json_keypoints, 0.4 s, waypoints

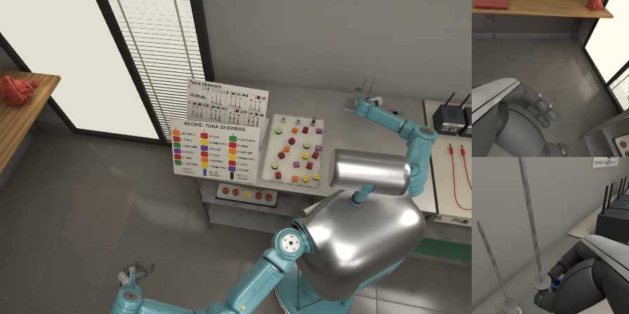R 564 -571 121, 66 -23 -72, -34 -94 0, 3, tips 15 33 124, 17 57 125, 6 45 62. L 218 684 340, 37 -64 -67, -52 -74 42, 36, tips 15 -21 125, 21 -72 126, 4 -72 125. Base. Camera -176 470 1433, 49 -19 -85, -45 -89 -6
{"right": {"points": [485.7, -543.3, 206.9, 568.1, -560.4, 120.7, 560.4, -582.0, 120.6], "thumb": [15.4, 33.5, 124.0], "index": [16.5, 57.3, 125.4], "middle": [6.2, 45.5, 62.4]}, "left": {"points": [173.9, 760.9, 420.8, 203.6, 663.1, 352.0, 232.8, 704.6, 328.3], "thumb": [14.9, -21.4, 124.5], "index": [21.3, -72.4, 125.7], "middle": [3.9, -72.4, 125.0]}, "base": [0.0, 0.0, 0.000]}

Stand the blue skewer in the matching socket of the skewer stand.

{"right": {"points": [450.2, -590.0, 189.6, 530.0, -616.7, 103.4, 521.3, -634.7, 103.3], "thumb": [17.0, 44.0, 121.1], "index": [18.0, 46.6, 121.3], "middle": [6.2, 45.5, 62.2]}, "left": {"points": [173.4, 761.3, 420.9, 203.0, 663.5, 352.0, 232.2, 705.1, 328.4], "thumb": [14.9, -21.5, 124.5], "index": [21.3, -73.0, 125.7], "middle": [4.6, -72.9, 125.4]}, "base": [-0.1, -0.2, 0.000]}
